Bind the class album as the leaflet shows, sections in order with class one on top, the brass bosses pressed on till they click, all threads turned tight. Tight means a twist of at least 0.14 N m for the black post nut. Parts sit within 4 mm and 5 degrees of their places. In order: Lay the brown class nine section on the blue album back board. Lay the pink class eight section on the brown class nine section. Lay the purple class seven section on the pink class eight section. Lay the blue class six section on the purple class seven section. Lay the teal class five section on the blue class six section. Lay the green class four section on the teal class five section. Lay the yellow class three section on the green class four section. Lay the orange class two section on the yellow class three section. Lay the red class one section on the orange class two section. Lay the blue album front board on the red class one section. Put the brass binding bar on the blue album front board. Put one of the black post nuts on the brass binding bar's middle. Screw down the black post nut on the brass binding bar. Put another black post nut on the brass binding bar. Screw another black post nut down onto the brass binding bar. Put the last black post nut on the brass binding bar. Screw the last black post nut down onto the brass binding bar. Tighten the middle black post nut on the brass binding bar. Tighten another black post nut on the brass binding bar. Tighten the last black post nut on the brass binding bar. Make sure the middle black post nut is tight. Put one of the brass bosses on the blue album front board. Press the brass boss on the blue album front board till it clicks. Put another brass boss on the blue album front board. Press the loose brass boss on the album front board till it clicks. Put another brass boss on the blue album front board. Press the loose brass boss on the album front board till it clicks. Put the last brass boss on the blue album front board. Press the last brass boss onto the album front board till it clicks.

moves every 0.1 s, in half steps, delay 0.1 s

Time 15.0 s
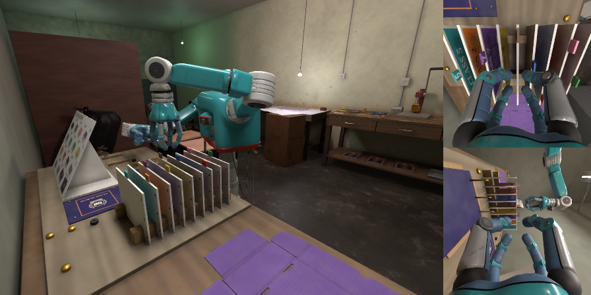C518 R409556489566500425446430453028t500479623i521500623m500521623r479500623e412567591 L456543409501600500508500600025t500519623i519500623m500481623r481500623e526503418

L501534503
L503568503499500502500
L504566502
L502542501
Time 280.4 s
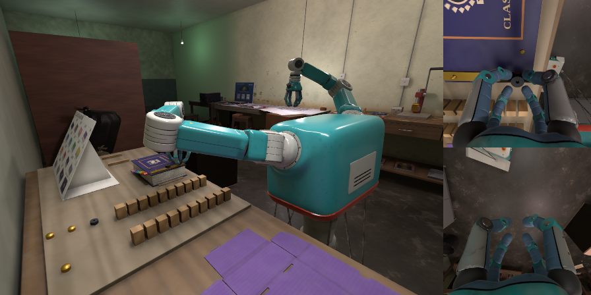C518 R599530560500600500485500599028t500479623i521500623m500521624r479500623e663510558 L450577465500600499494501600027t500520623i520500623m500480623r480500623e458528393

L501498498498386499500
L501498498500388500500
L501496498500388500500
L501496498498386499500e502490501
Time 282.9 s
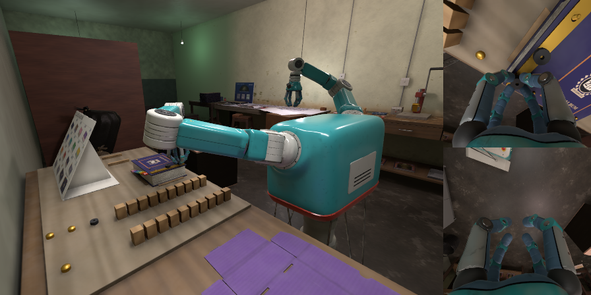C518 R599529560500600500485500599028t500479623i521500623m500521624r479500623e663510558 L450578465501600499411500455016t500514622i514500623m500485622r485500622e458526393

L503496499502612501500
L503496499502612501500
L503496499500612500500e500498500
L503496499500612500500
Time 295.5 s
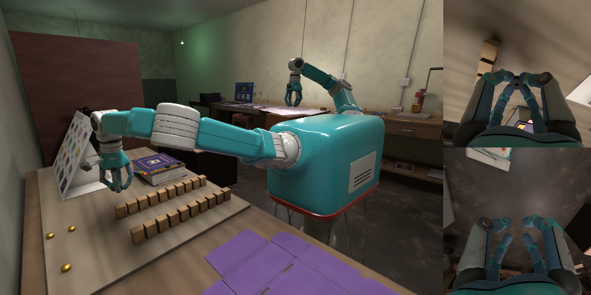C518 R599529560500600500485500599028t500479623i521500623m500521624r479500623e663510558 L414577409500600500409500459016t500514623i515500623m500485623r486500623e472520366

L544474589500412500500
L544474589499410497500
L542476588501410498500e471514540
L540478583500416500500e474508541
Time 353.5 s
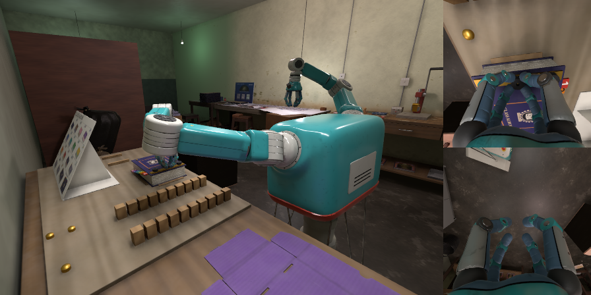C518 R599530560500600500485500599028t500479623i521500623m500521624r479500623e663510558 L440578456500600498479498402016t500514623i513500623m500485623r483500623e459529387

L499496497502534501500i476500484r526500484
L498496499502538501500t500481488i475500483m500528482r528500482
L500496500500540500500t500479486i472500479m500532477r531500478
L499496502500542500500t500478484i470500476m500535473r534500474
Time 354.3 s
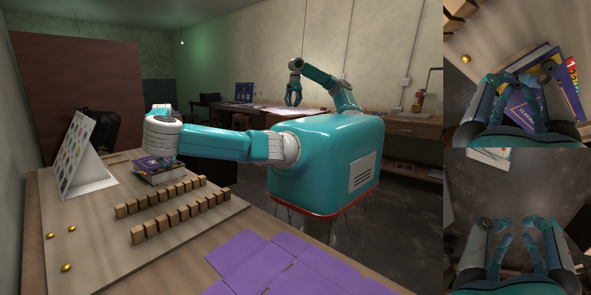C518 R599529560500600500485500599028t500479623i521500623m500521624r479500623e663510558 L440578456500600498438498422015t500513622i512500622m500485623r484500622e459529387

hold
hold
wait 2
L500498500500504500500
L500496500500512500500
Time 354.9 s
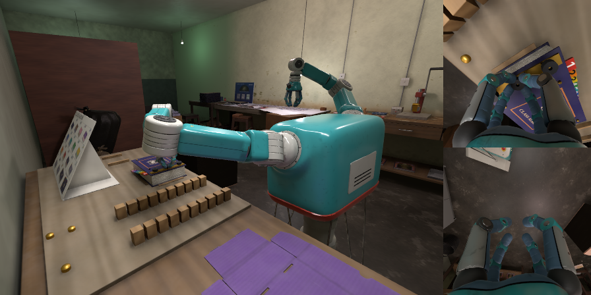C518 R599530560500600500485500599028t500479623i521500623m500521624r479500623e663510558 L440579455500600498440499420014t500513622i512500622m500485623r483500622e459529386

L500496500500522500500
L500498500500526500500i470499476m499536472r534499474
L500498500500528500500t500477484i470499476m499535472r535499474
L499496502500528500500i470499476m499535472r535499474
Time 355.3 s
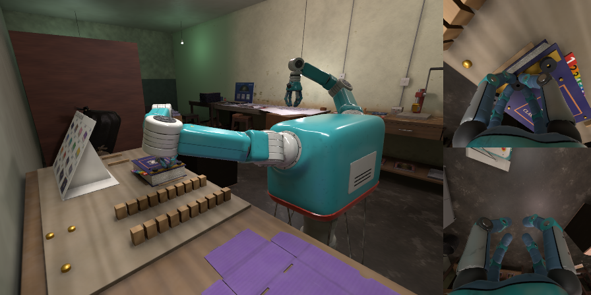C518 R599529560500600500485500599028t500479623i521500623m500521624r479500623e663510558 L440579455500600498430498428014t500512622i511500622m500485623r483500623e459529386

L501496503500530500500t500479486i471499477m499536472r535499474
L503498503500530500500i471499477m498537471r535499473
L503498503500528500500i471498477m498537471r535499473
L502498501500498500500i471498477m498537470r535498473
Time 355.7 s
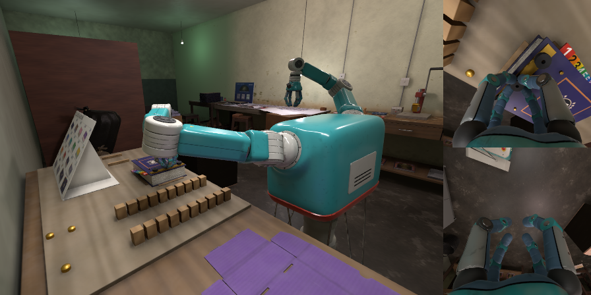C518 R599529559500600500485500599028t500479623i521500623m500521624r479500623e663510558 L440579455499600498418498443014t500510621i510500621m500483623r483500623e459529386

L502498501500490500500i471498477m498538470r535498473
Lt499481487i472498477m498538470r535498473
Lt499481487i472498478m498538470r535498473
Lt499482487i472497478m498538470r535497473
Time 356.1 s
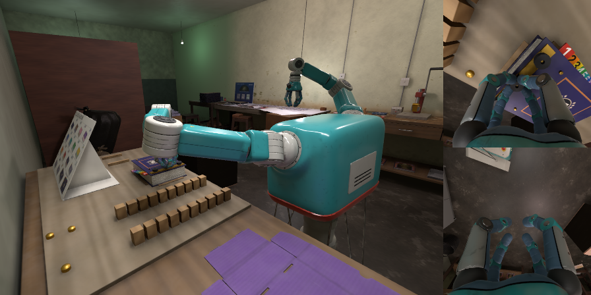C518 R599529560500600500485500599028t500479623i521500623m500521624r479500623e663510558 L440579455499600498418498442014t500510621i510500621m500483624r483500623e459529386

Lt499483489i474498481m498536474r533498477
Lt500492496i487498493m499518491r517498492
L500496504t500501500i500500501m500500501r500500501
L500496506500504500500t500502500i501500500m500499500r499500500
L501498507t500502499i502500499m500498499r497500499
L501496507t500502499i502500498m500497499r496500499
L501494507t500505500i505500499m500496499r495500500
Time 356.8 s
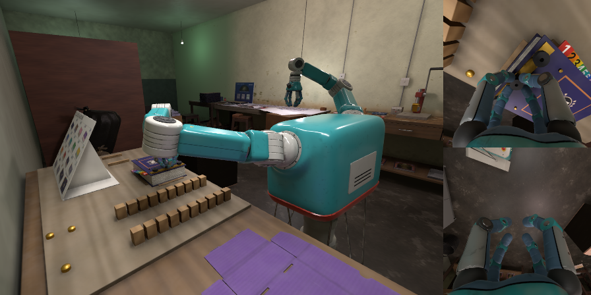C518 R599529560500600500485500599028t500479623i521500623m500521624r479500623e663510558 L440578455499600498417498444020t500514622i514500623m500481624r481500623e459530387

L502490505t500507501i506500500m500498500r498500500
L502484501t500507501i506500500
L501478498t500503501i504500501
L501472498t500500501i501500501m500502500r501500500
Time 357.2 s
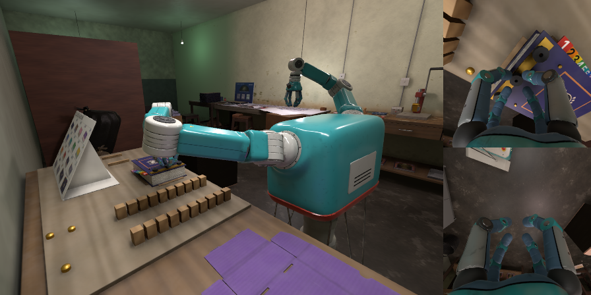C518 R599530560500600500485500599028t500479623i521500623m500521624r479500623e663510558 L440577457499600498417498444030t500521622i521500622m500478623r478500623e458530388

L507466499500508500500t500497499i496500499m500506498r505500499
L516464498500518500500t500499500i500500501m500502499r500500501
L539480494500534500500t500497499i496500499m500505498r504500499
L568502493501552498500t500501501i501500501m500498501r500500501
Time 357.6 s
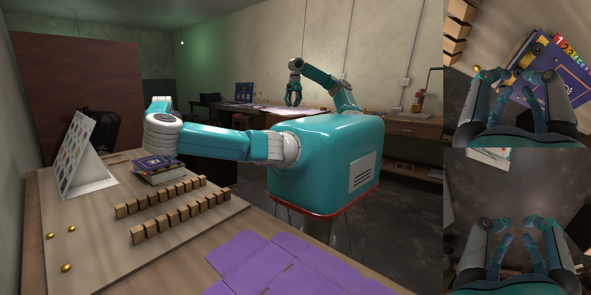C518 R599530560500600500485500599028t500479623i521500623m500521624r479500623e663510558 L441571457499600498414499449025t500520622i521500622m500481622r480500623e459528388

L584520491501562498500t500501501i499500500m500498501
L587524492501566498500
L581526492501562498500r499500500
L569528494501554498500
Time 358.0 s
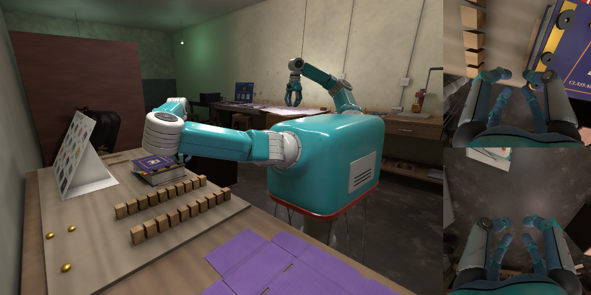C518 R599530560500600500485500599028t500479623i521500623m500521624r479500623e663510558 L457574455500600499401500490027t500520623i520500623m500480623r480500624e460527384

L547530495501538498500
L525528497501524498500
L507520499
hold
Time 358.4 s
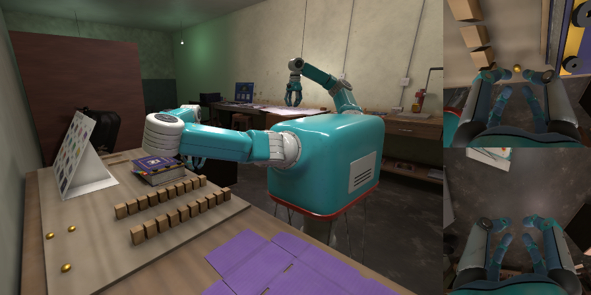C518 R599530560500600500485500599028t500479623i521500623m500521624r479500623e663510558 L468580455500600499402501520027t500521623i520500623m500480623r480500623e461528383

L501500498
hold
hold
L502506501
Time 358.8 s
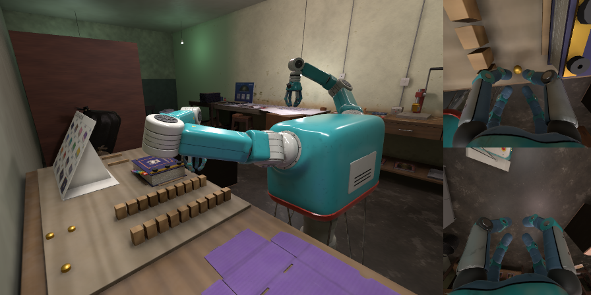C518 R599530560500600500485500599028t500479623i521500623m500521624r479500623e663510558 L468581454501600499402501521027t500521623i520500623m500480623r480500623e460528383

L503518503
L504530502
L502536501
L503534499
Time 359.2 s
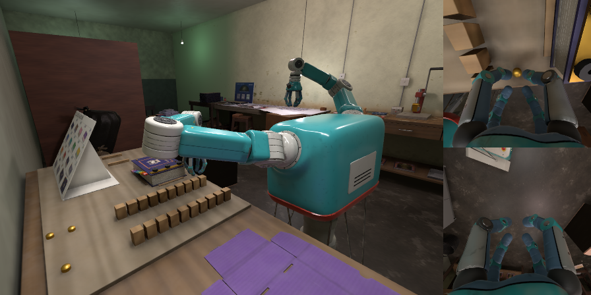C518 R599530560500600500485500599028t500479623i521500623m500521624r479500623e663510558 L468585455501600499402501521027t500521623i520500623m500480623r480500623e460530383

L501530498t500498500i499500500m500501500r502500500
L501520498t500494500i496500500m500505500r505500500
L501512498i496500500r505500500
L500504500t500494500i495500500m500505500r506500500
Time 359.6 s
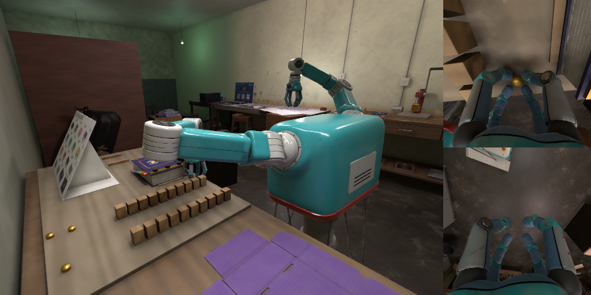C518 R599530560500600500485500599028t500479623i521500623m500521624r479500623e663510558 L468592455501600499402501521024t500518624i519500623m500481623r481500623e459532384

Lt500494500i495500500m500505500r506500500
Lt500494500i495500500m500505500r506500500
Lt500498499i499500500m500501499r502500499
Lt500495497i494500497m500507496r507500496
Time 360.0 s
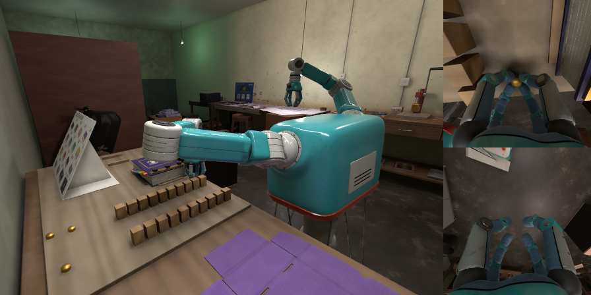C518 R599530560500600500485500599028t500479623i521500623m500521624r479500623e663510558 L468592455500600499402500521015t500514625i515500624m500485624r486500625e459532384

L503504499501502498500t500491495i489500494m500512494r512500493
L503502499t500489494i486500492m500514493r514500492
Li487500493
Lr513500493
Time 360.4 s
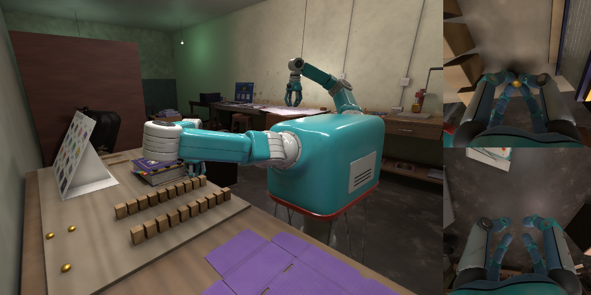C518 R599530560500600500485500599028t500479623i521500623m500521624r479500623e663510558 L468593455500600500402500521013t500513623i514500623m500486623r487500623e459532384

L503496499
L503492499
L503484499
L501474498
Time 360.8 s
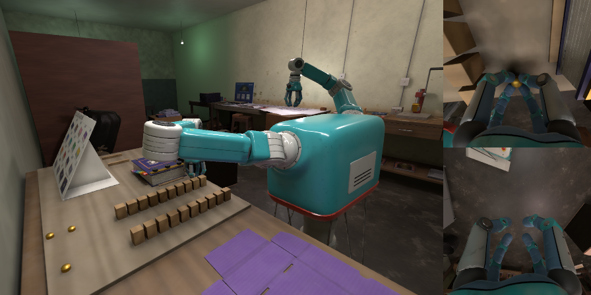C518 R599530560500600500485500599028t500479623i521500623m500521624r479500623e663510558 L468592455501600499402501522013t500512623i514500623m500486623r488500623e459532384

L501464498
L500454500
L497436503
L488420508e502480512
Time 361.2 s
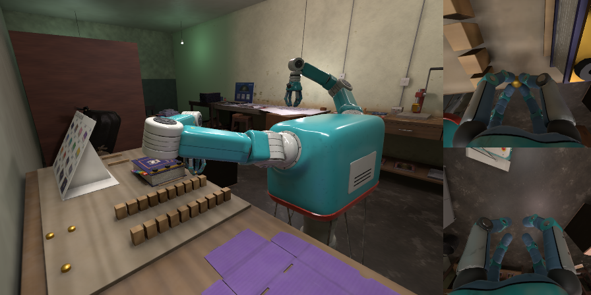C518 R599529560500600500485500599028t500479623i521500623m500521624r479500623e663510558 L468584455501600500402501522013t500512623i514500623m500486623r488500623e460530383

L471426523
L450446542
L437468554
L431482558
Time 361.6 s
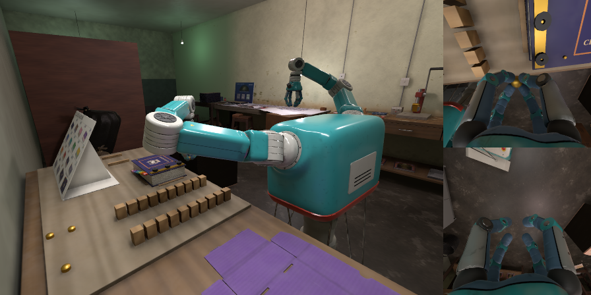C518 R599529560500600500485500599028t500479623i521500623m500521624r479500623e663510558 L460571462501600500402501521013t500512623i514500623m500486623r488500623e459528389

L434490557
L440494551
L455504536
L475514520
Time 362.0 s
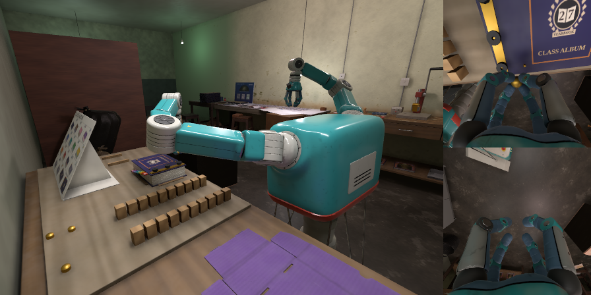C518 R599530560500600500485500599028t500479623i521500623m500521624r479500623e663510558 L446569474502600499402502521013t500512623i514500623m500486623r488500623e455532403

L490514509
hold
hold
hold
L498508495
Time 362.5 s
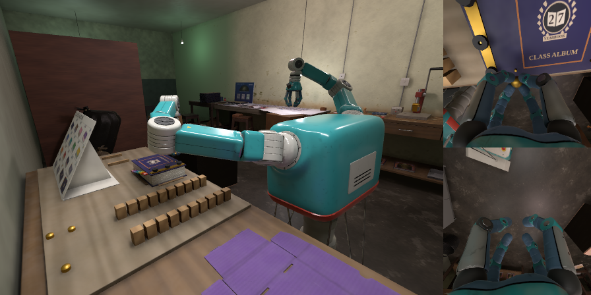C518 R599530560500600500485500599028t500479623i521500623m500521624r479500623e663510558 L444572476501600499402501521013t500512623i514500623m500486623r488500623e455533406

L496520494
L498524495
L502522496
L503516499
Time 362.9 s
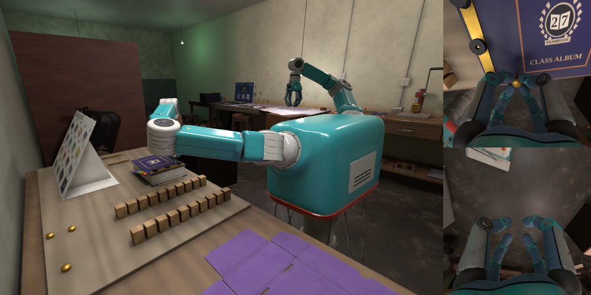C518 R599530560500600500485500599028t500479623i521500623m500521624r479500623e663510558 L443576475501600499402501521013t500512623i514500623m500486623r488500623e455535405

L501510498
L501506498
L501506498
L500504500
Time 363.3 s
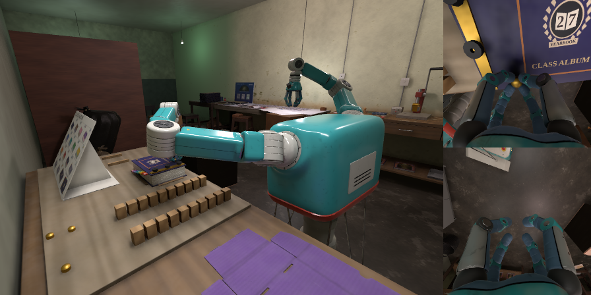C518 R599530560500600500485500599028t500479623i521500623m500521624r479500623e663510558 L443579475501600499402501521013t500512623i514500623m500486623r488500623e454536404

L501506498
hold
hold
L503500499t500493497i490500495m501510495r509500496
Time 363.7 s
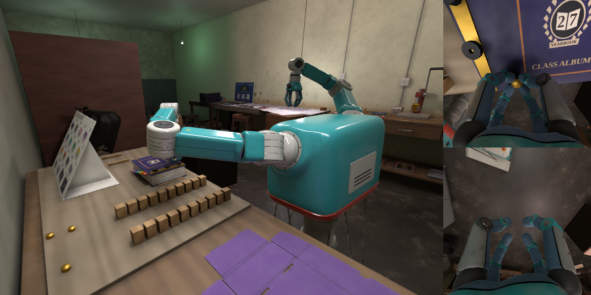C518 R599530560500600500485500599028t500479623i521500623m500521624r479500623e663510558 L443579475501600499402501521012t500512623i513500622m500487623r488500623e454536404

L503498499t500498499i497500499m500503499r503500499
L501496498t500501500i501500500m500499500r499500500
L501492498t500502500i502500500m500498500r498500500
L501490498t500503499i502500499m500498499r498500499
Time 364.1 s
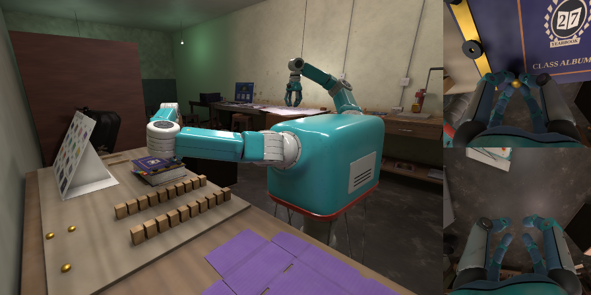C518 R599530560500600500485500599028t500479623i521500623m500521624r479500623e663510558 L444579475501600499402501521015t500513623i514500623m500485623r486500623e454536404

L501490498
Lt500501500i501500500m500499500
Lt500501500r499500500
Lt500497500i498500501m500502501r503500501
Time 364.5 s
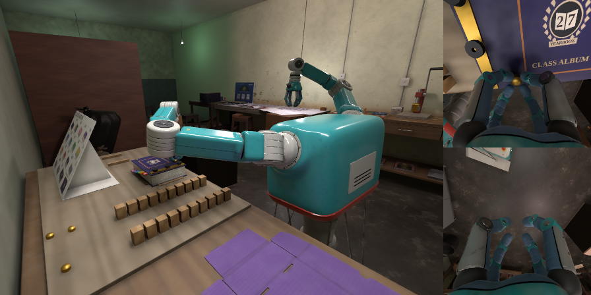C518 R599530560500600500485500599028t500479623i521500623m500521624r479500623e663510558 L444578475501600499402501521019t500516623i516500622m500484622r485500622e454535404

Lt500495501i497500501m500504501
Lt500496500i496500500m500505500r504500500
Lt500495500i495500500m500506500r506500500
Lt500494500i495500500m500506500
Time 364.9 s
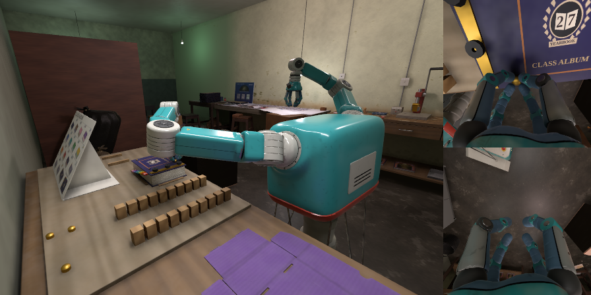C518 R599530560500600500485500599028t500479623i521500623m500521624r479500623e663510558 L444578474501600499402501521012t500512623i514500623m500487624r487500623e454535404

Li495500500m500501500r501500500
L501498498t500498499i498500499m500504498r503500498
Lt500494496i491500495m500512494r511500494
Lm500513494
Lt500493497i491500496r510500496
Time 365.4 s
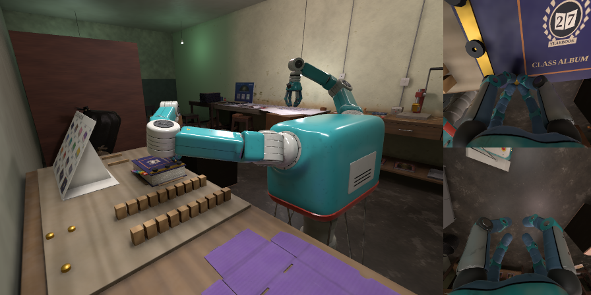C518 R599530560500600500485500599028t500479623i521500623m500521624r479500623e663510558 L444578475501600499402501521007t500509624i510500623m500489624r490500623e454535404

hold
Lr511500495
L501502498
L501506498i491500495
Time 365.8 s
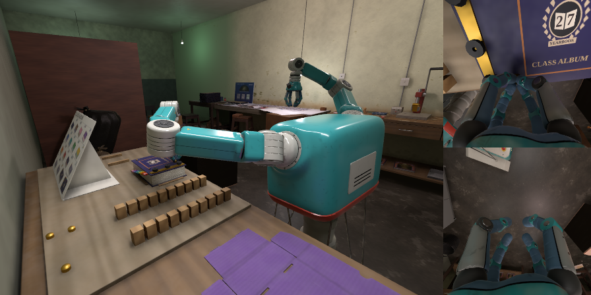C518 R599530560500600500485500599028t500479623i521500623m500521624r479500623e663510558 L444578475501600499402501521004t500507623i510500623m500489624r491500624e454535404

L501508498
L501512498
L501516498
L501518498
L501518498
hold
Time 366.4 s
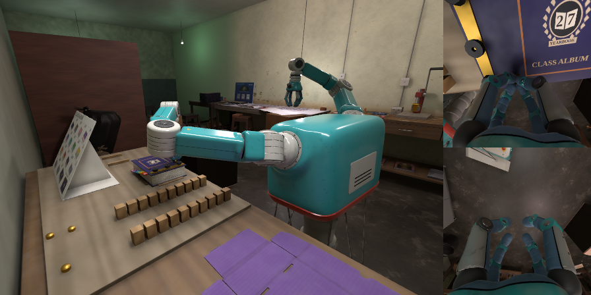C518 R599530560500600500485500599028t500479623i521500623m500521624r479500623e663510558 L444578475500600500402500521004t500507623i510500623m500489624r491500624e454536404

hold
L501512498498500499500t500497498i493500496m500509495r509500495
L501506498t500503499i499500498m500502497r501500497
L501502498t500510500i506500499m500494499r493500499
L501494498t500512501i509500500m500492500r491500500
L500484500t500512501i510500501m500491500r490500501
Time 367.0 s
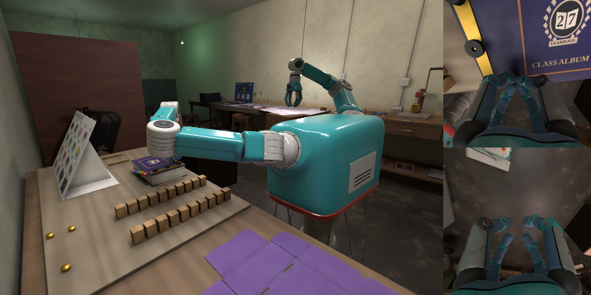C518 R599530560500600500485500599028t500479623i521500623m500521624r479500623e663510558 L444578475501600499402501521008t500510622i511500622m500488623r489500622e454536404

L500474500t500505501i506500501m500495501r494500501
L501472498t500501500m500498500
L500470496t500501500m500498500
L497462486500494500500m500499500r499500500
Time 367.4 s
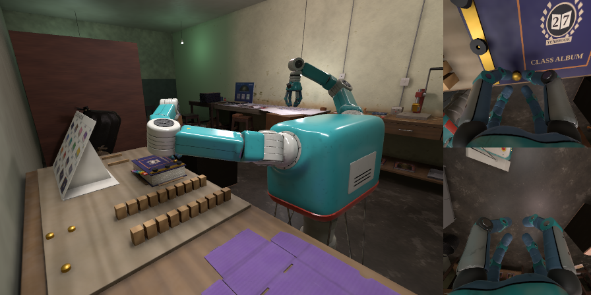C518 R599529560500600500485500599028t500479623i521500623m500521624r479500623e663510558 L444574475501600499402501521026t500520623i520500623m500481623r481500623e455534405

L491460468500486500500
L483476437500476500500
L475494408500468500500t500499500
L471504395500464500500
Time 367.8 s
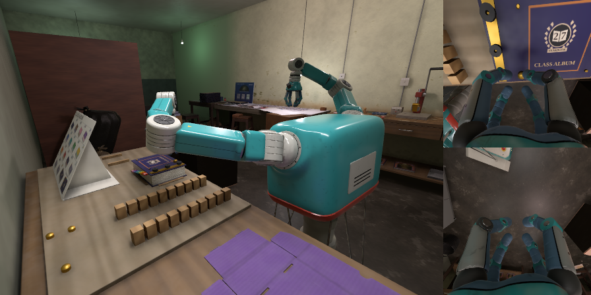C518 R599530560500600500485500599028t500479623i521500623m500521624r479500623e663510558 L441568467501600499401501511027t500521623i520500623m500480623r480500623e456531399

L472504394500464500500
L472504394500464500500
L471506395500464500500
L471506395498464499500
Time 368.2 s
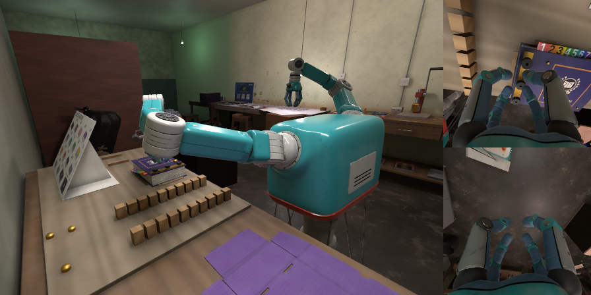C518 R599530560500600500485500599028t500479623i521500623m500521624r479500623e663510558 L435569445501600500401501484026t500520623i520500623m500480623r480500623e463526379

L471506395498464499500
L469504395500464500500
L469504395500464500500
L470506393499464502500e541478463
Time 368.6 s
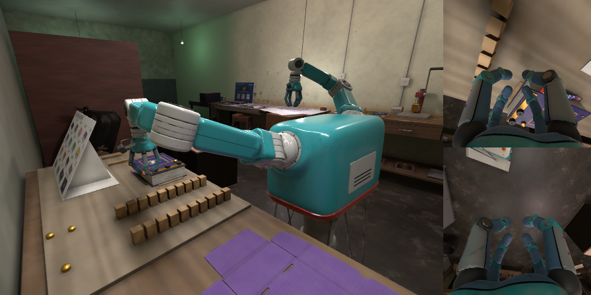C518 R599530560500600500485500599028t500479623i521500623m500521624r479500623e663510558 L429571422501600500409501459026t500520623i520500623m500480623r480500623e473518366

L469506395499464502500
L471504397500464500500
L470506393498462499500
L469506395498464499500
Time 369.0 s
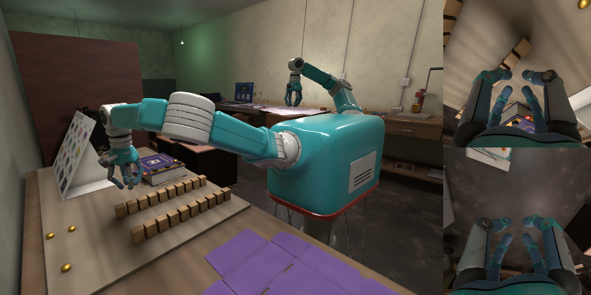C518 R599529560500600500485500599028t500479623i521500623m500521624r479500623e663510558 L422572400501600500423500436026t500520623i520500623m500480623r480500623e482514359

L469506395500464500500
L469506395500464500500
L471506395499464502500
L469506395499464502500
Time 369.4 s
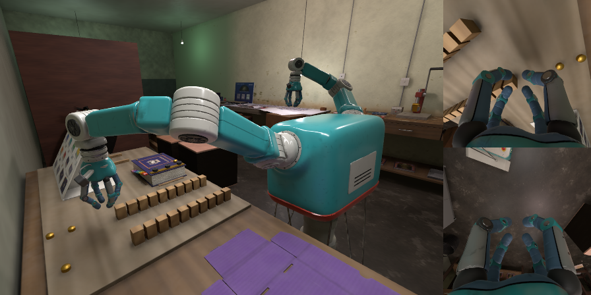C518 R599529560500600500485500599028t500479623i521500623m500521624r479500623e663510558 L416574377501600500444500417026t500520623i520500623m500480623r480500623e485513357

L469506395500464500500
L470508399498466499500
L474510410498470499500
L484520439499478502500
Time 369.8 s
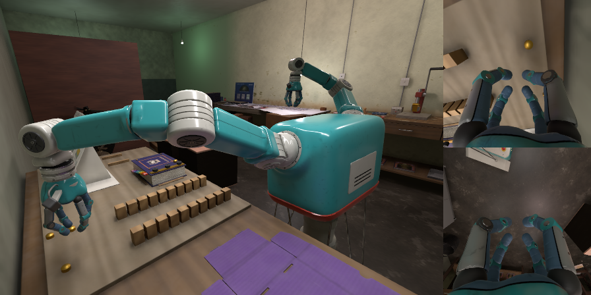C518 R599529560500600500485500599028t500479623i521500623m500521624r479500623e663510558 L409576355501600500467500406026t500520623i520500623m500480623r480500623e481515359

L491528468499486502500
L498520488
hold
L501498498
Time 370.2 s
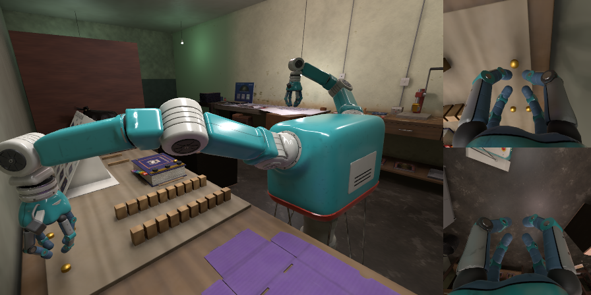C518 R599529560500600500485500599028t500479623i521500623m500521624r479500623e663510558 L407581346501600499478500402026t500520623i520500623m500480623r480500623e477519361

hold
hold
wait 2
L500498500
L499500502
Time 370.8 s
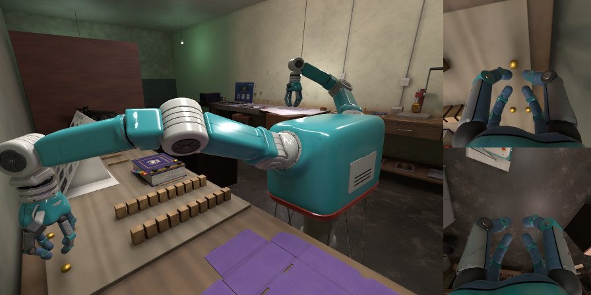C518 R599529560500600500485500599028t500479623i521500623m500521624r479500623e663510558 L407581346500600499478499402026t500520623i520500623m500480623r480500623e477519361

hold
hold
hold
L514500493500498500500
L522506488500496500500
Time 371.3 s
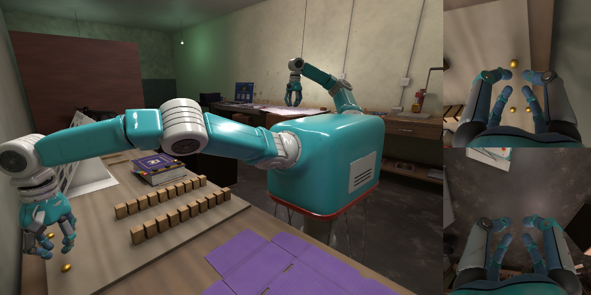C518 R599529560500600500485500599028t500479623i521500623m500521624r479500623e663510558 L407581346500600499478499402026t500520623i520500623m500480623r480500623e477519361

L517514490
L506524496
L500530500
L500530500
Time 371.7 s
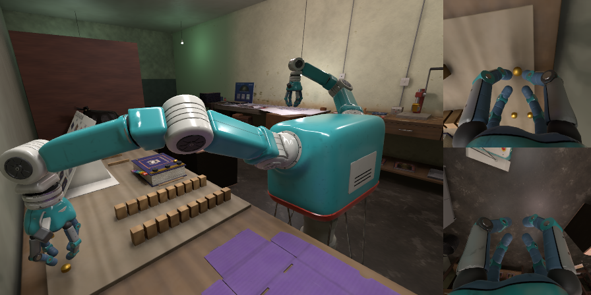C518 R599529560500600500485500599028t500479623i521500623m500521624r479500623e663510558 L410585344500600499480499402026t500520623i520500623m500480623r480500623e479517359

L501528498
L501526498t500496500i496500500m500504500r504500500
L501518498t500495500i495500500m500505500r505500500
L500510500t500495500i495500500m500505500r505500500
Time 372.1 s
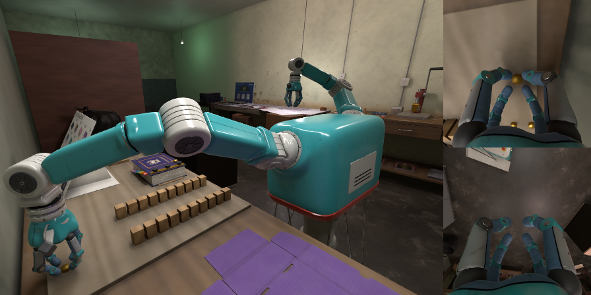C518 R599529560500600500485500599028t500479623i521500623m500521624r479500623e663510558 L410590344501600499480499402026t500520623i520500623m500480623r480500623e478519360

Lt500495500i495500500m500505500r505500500
Lt500495500i495500500m500505500r505500500
Lt500501500i495500500m500501500r506500500
L502502501501500498500t500501499i499500499r504500499
